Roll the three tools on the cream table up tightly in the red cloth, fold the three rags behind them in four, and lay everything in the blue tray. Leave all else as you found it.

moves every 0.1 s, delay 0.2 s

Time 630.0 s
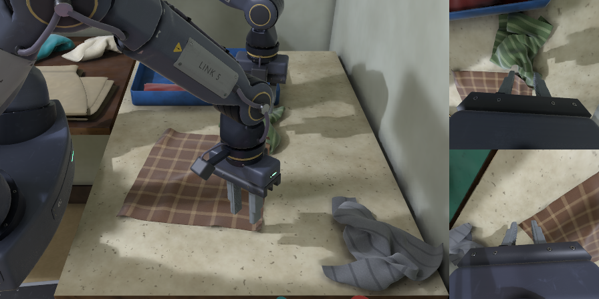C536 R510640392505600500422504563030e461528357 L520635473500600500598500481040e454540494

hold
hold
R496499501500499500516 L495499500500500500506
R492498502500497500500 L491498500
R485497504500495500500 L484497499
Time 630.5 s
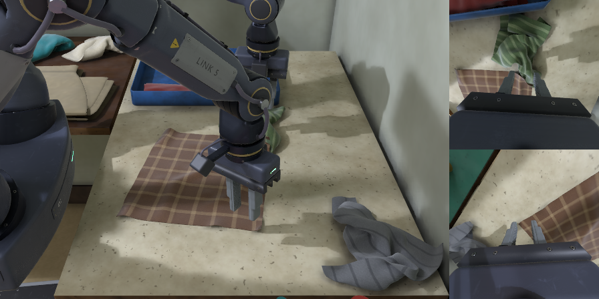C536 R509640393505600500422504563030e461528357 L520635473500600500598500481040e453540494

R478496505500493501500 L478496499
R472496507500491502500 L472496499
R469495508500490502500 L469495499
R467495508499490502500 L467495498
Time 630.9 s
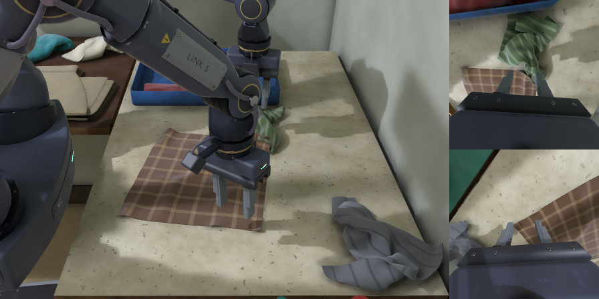C536 R503639394504600500417503556046e457525356 L513634473500600500598500481046e448535496

R467494508499490501500 L467495498
R467496508500490502500 L468496498500500500500
R467498508500490502500 L467499497
R467501508500491501500 L468503497
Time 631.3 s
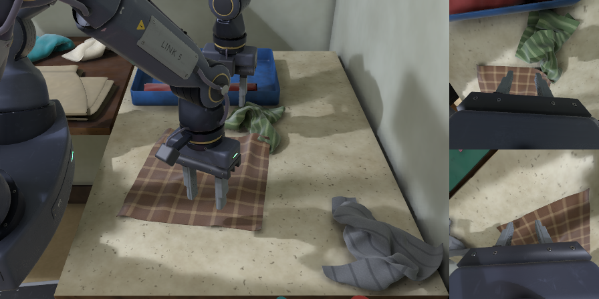C536 R490637398502600500410502544046e453521356 L500632473500600500598500481046e440527497

R467503508500492501500 L469507497
R466505508500493501500 L469510497500500500500
R465506507500494500500 L469512496
R465507508500494500500 L468513496
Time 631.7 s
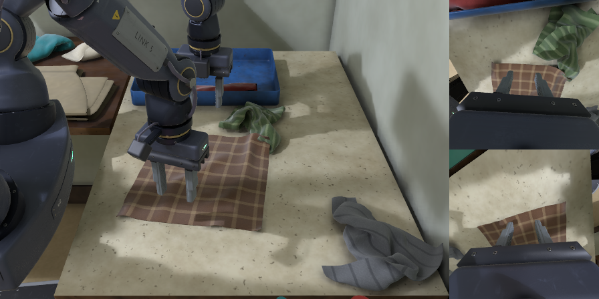C536 R476638401500600500405500532046e450519358 L487634471500600500598500481046e434523497

R466507508500494500500 L469512496
R469507507500494500500 L472511496
R473505505500495500500 L476510496
R480504503 L483507497
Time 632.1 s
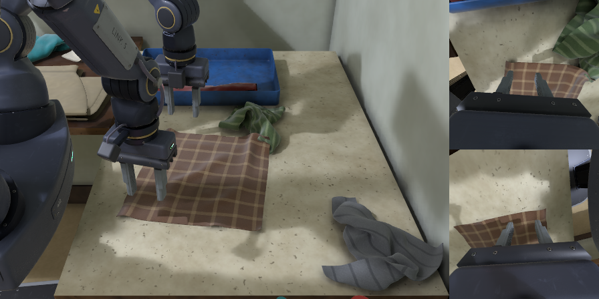C536 R462641405501600500403501524046e448517364 L475639470500600500598500481046e431521497

R487502503500498500500 L489504498
R494501501 L495501499
hold
hold
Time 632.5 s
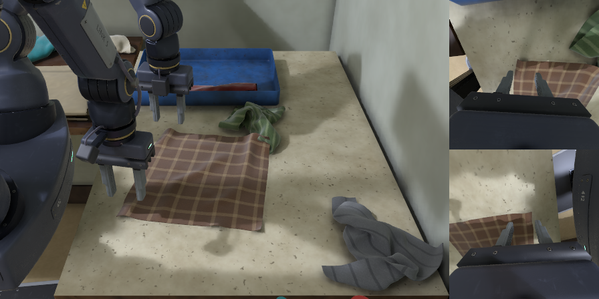C536 R455642406501600499402501519046e447517367 L469642469500600500598500481046e430521496

hold
L499500500
hold
R500501500 L499501500
R500503500 L499503500
R499507500501500501500 L499507501500501500500
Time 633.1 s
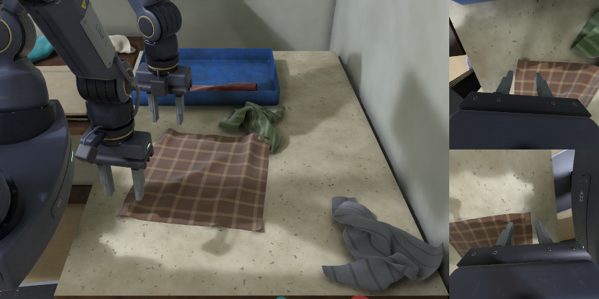C536 R455642406501600499402501519046e447517367 L469642469500600500598500481046e431521496

R499510500 L499510502
R499514500 L499513502500502500500
R499515500 L499514502
R498514500 L499514502500502500500
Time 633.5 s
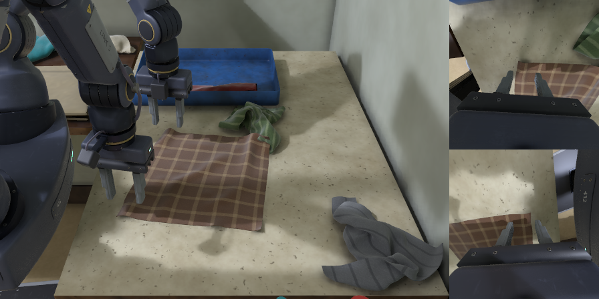C536 R455646407500600500402500519046e450519370 L468646470500600500598500480046e434523496

R499511500 L499512502
R499508500 L499509501
R499506499 L500505501
R499502500 L500501500
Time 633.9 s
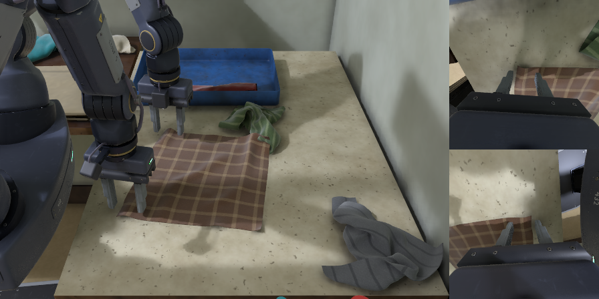C536 R455651407500600500402500519046e452521375 L468652471500600500597500478046e438526496

hold
hold
hold
hold
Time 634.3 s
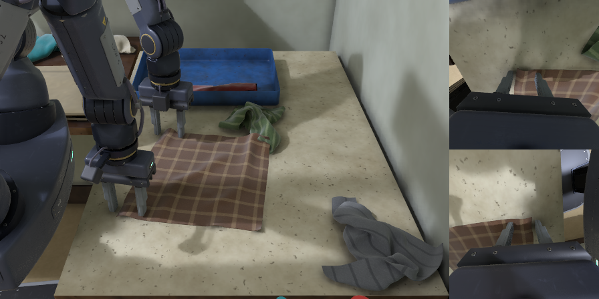C536 R455652407500600500402500519046e453522376 L469652471500600500597500478046e438526496

L499500499
R499501499 L499501499
R499502499 L499502499
R499502499 L499502500
R500502500 L499502500
R500502500
R499503500
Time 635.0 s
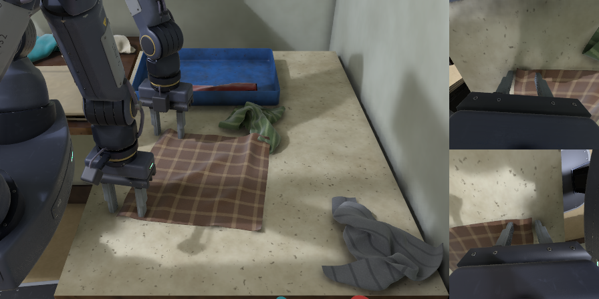C536 R455653407500600500402500519046e453522377 L469653471500600500597500478046e439526496

R499502500
hold
hold
R499502500501500501493 L499501500501501500493
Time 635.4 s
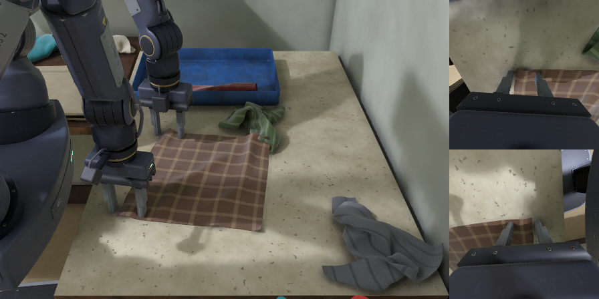C536 R455653407500600500402500519046e453522378 L469653471501600500597499478046e439526496

hold
L499501500500500501500
hold
R499501499500500500493 L498501500500500501493
L499502500
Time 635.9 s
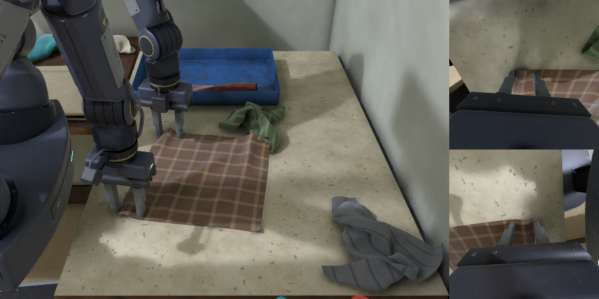C536 R455653407500600501402500520039e453522377 L469653471501600500597499477039e439526496

R499502499500500501497 L498502500500500500497
hold
hold
hold
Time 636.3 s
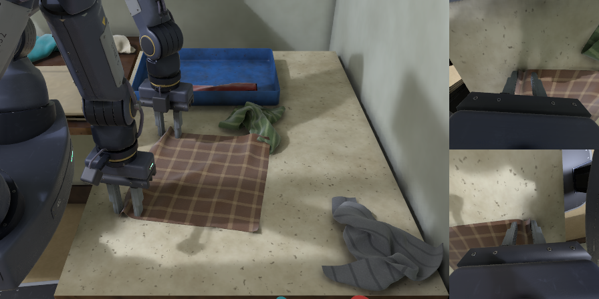C536 R455653407500600500402500520029e453522377 L469653471501600500597499477030e439526496

L498501500
hold
R498502499500500500504
hold
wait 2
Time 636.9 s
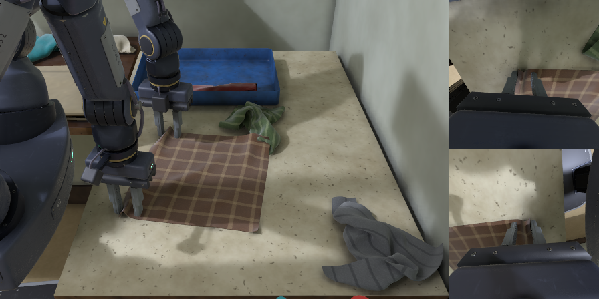C536 R455653407501600500402500520029e452522378 L469653471501600500597499477030e439526496

R499502499500500501497 L499502500
hold
hold
R499502499500500500504 L498502500501500501493
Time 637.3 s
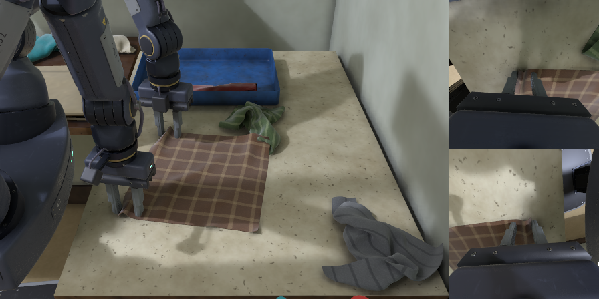C536 R455653407500600500402500519033e453522377 L469653471501600500597499477029e439526496

R499502499500500500504
R499502499500500501504
R499502500500500501504
R498502500500500501504 L498501500500500501493
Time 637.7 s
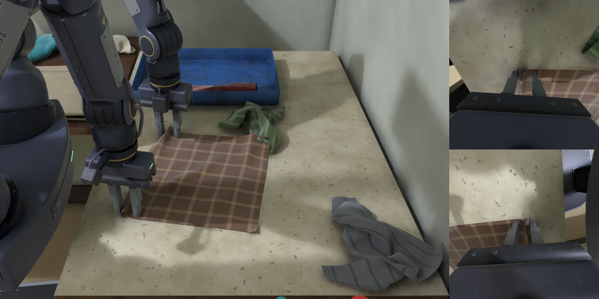C536 R455653407500600500402500519021e453522377 L469653471501600500597499477023e439526495

R498502500500500500504 L498502500
R498502499501500500504 L499502500500500500494
R499502499501500500504
R499501499500500501504 L498502500500500501497
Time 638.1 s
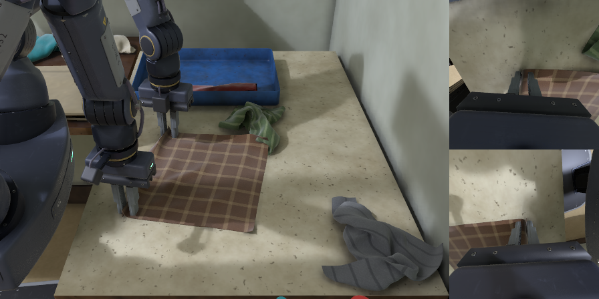C536 R455653407500600501402500519009e452522378 L469653471501600500597499477010e439526495

R499502499500500501504
R499502499500500500504 L499501500500500500497
R499502499500500500504 L499502500500500500500
hold
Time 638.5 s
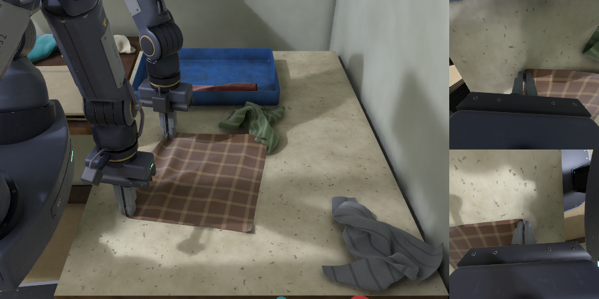C536 R455653407500600501402500519002e453522377 L469653471500600500597500477003e439526495

hold
hold
L499501500500500500504
hold
L499502500
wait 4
R499499499 L498500500
R499497498500499500500 L496497500500499501500
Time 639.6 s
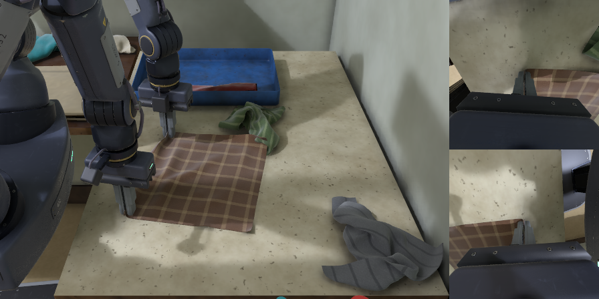C536 R455653407500600501402500519002e453522377 L469653471501600500597499477003e439526495

R498492498500498500500 L493492500500497501500
R496486498499497500500 L490486499500496500500
R495482497499497500500 L488481498500495500500
R496480496500496500500 L487479498500495500500
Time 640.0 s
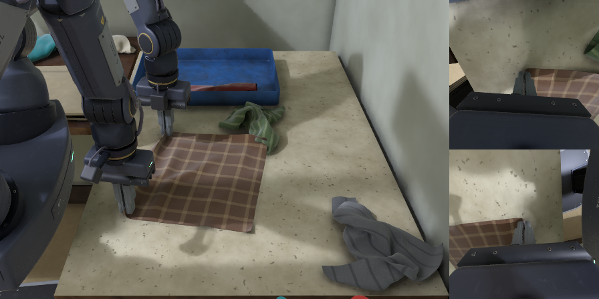C536 R455650406500600500401500517002e451520374 L466650471500600500598500481003e436524496

R496479497500496500500 L487478498500495500500
R496478497500496500500 L486478498500495500500
R496478497500496500500 L486478498500495501500
R497478497500496500500 L486478498500495501500
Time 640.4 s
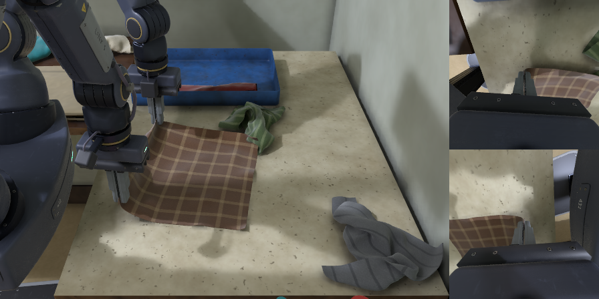C536 R453641405500600500401500512002e446516365 L461641470500600500599500488003e425518496

R497478498500496501500 L487478498500496501500
R497478498500496501500 L487477498500496500500
R497478498500497501500 L490478498500496501500
R498478499500497501500 L492478498500497502500
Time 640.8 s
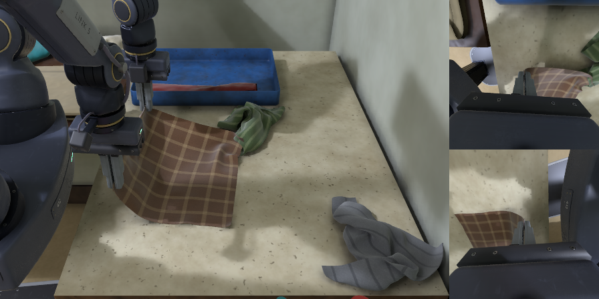C536 R452632404499600500400499506002e439513357 L456632470499600500600501494003e414513496

R499478499500498502500 L494478499500498502500
R499478499500498503500 L495478499500498502500
R499480499500498502500 L496480499500498502500
R500482499500498502500 L496482499500498502500
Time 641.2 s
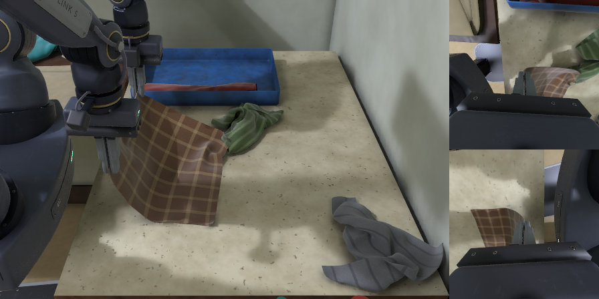C536 R452623404497600500400497503002e433511351 L453623469497600500600503497003e405511495

R500488499 L497487499500499502500
R499492500 L498492499
hold
hold
